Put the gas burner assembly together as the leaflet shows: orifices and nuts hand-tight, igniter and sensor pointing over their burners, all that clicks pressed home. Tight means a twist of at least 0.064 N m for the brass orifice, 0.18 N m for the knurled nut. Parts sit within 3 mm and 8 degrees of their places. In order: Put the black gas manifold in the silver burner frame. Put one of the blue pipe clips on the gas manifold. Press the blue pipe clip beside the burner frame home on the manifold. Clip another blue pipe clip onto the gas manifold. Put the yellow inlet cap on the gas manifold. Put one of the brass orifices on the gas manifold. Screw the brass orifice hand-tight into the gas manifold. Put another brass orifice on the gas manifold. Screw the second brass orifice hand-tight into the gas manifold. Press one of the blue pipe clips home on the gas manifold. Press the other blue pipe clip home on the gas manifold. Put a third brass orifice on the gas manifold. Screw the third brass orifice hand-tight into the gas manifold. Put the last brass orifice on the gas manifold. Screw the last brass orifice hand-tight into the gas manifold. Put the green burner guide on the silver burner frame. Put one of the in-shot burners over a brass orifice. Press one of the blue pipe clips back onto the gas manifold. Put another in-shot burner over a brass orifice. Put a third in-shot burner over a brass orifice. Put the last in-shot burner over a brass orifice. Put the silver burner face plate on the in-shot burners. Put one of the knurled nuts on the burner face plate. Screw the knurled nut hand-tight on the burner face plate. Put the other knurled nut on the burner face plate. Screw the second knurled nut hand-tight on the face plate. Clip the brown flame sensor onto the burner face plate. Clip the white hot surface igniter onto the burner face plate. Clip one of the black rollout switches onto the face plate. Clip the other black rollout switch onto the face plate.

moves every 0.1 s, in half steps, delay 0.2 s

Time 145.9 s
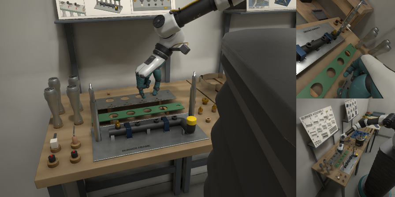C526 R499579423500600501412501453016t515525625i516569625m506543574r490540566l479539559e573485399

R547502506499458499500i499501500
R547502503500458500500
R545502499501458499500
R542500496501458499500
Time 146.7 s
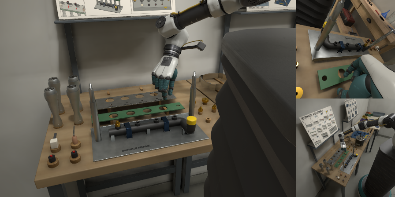C526 R517582426500600500455500410017t515524625i515569625m506543574r490540566l479539559e568491396

R542496485501458499500
R541494484501456499500
R542494482500458497500
R541494481499458499500
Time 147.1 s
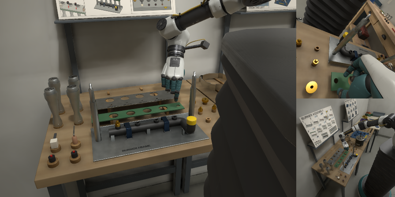C526 R525582424500600500479500402017t515524625i515569625m506543574r490540566l479539559e569491396

R541494481499458499500
R539494479500458500500
R539494479500458500500
R539494476500458500500
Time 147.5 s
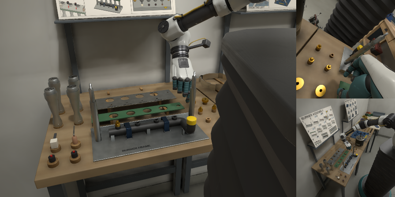C526 R534581420500600500511500401017t515524625i515569625m506543574r490540566l479539559e572489397

R539494476501458499500
R538496475501456499500
R536498477500458500500
R526498481499470499500
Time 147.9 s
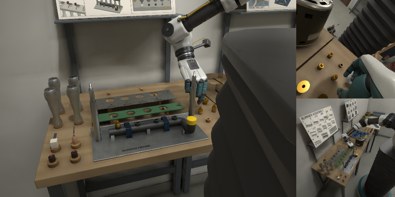C526 R541581416500600501539501408017t515524625i515569625m506543574r490540566l479539559e576483398

hold
hold
R499496499500500500500
hold
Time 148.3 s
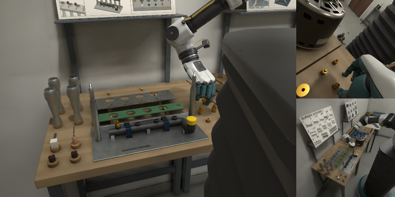C526 R546582414500600500554500416017t515524625i515569625m506543574r490540566l479539559e577480399

hold
hold
hold
R500494497
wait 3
R499516499
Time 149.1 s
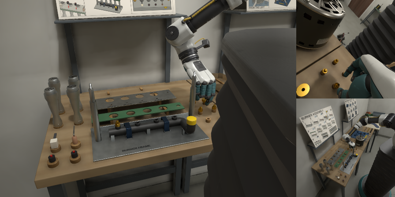C526 R546581414500600500554500416017t515524625i515569625m506543574r490540566l479539559e577480399

R497536497
R494542494
R496530496
R497518497
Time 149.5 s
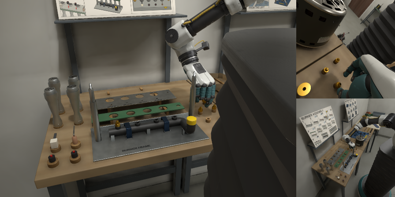C526 R546583414500600500554500416017t515524625i515569625m506543574r490540566l479539559e578486396

R500512497
hold
hold
hold
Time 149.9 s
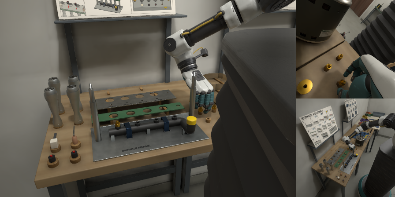C526 R545590414500600500554500416017t515524625i515569625m506543574r490540566l479539559e578495392

Rt500506500i500496500
hold
Rt500506500i500495500
Rt500505500i500495500
Rt500505500i500495500
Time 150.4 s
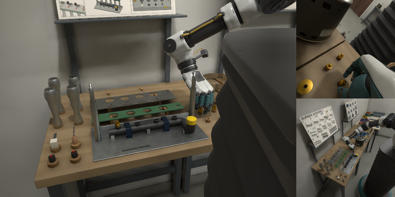C526 R545590414500600500554500416011t515528625i515567625m506543574r490540566l479539559e578495392

Rt500505500i501495500
Rt500500499i501495500
Rt500499499i501495500
Rt500504499i500498499
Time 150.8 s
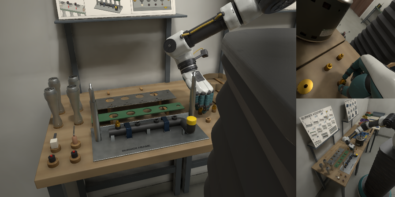C526 R545590414500600500554500416004t515533625i516561625m506543574r490540566l479539559e578495392

Rt501510498i501495498m500500498r500500499l500500499
Rt501515497i501492497m500500497r500500497l501500497
Rt501514496i501490496m500500497
Rt501512496m500500497r500500497l501501497
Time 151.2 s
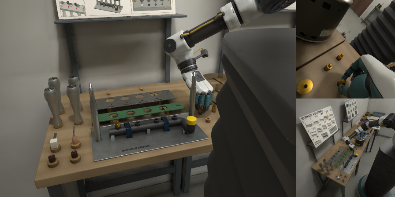C526 R545590414500600500554500416003t515533624i516559625m506543574r490540566l478539559e578495392

Rm500500497r500500497
R500486497500502500500m500500497l500500498
R499470501500504500500m500500497r500500497l500500498
R480460506500510500500
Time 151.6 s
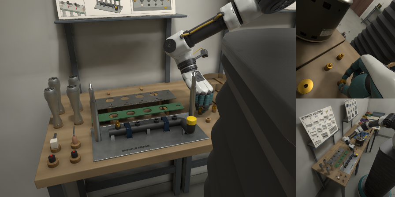C526 R545590414500600500554500416001t515535624i516559625m506544570r491540562l479540555e578495392

R449460512500518500500m500500497r500501497l500501498
R420460512500524500500
R401458502500524500500i502489497m500500497
R394458487500520500500m500500497r499501499l500501499
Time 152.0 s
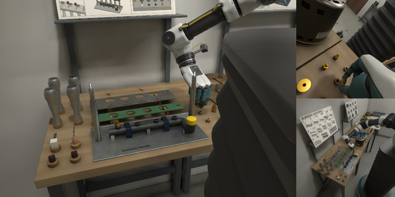C526 R543586415500600500550500414001t515535624i516559625m506544567r491540559l479540553e576490395

R395462471500518500500
R397468457500514500500
R401476444500512500500m500501499r500501499
R408486431500510500500
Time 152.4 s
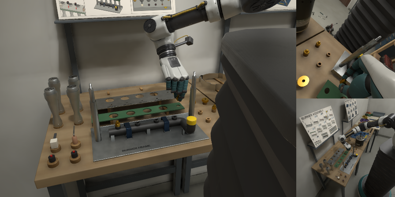C526 R525578415500600500537500407001t515535624i516559625m506544564r490541557l478541552e567495394

R415494421500508500500
R422502414501506501500
R429506412501504501500
R442510419
